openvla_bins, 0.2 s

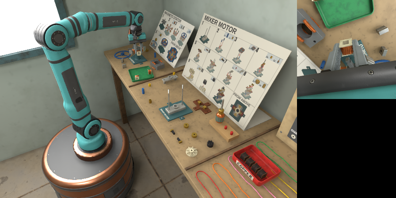R -67 -323 1491, 7 78 62, -98 15 -8, 25. Camera 802, -7 -78 -63

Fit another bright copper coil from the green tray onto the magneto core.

133 123 144 127 108 112 0
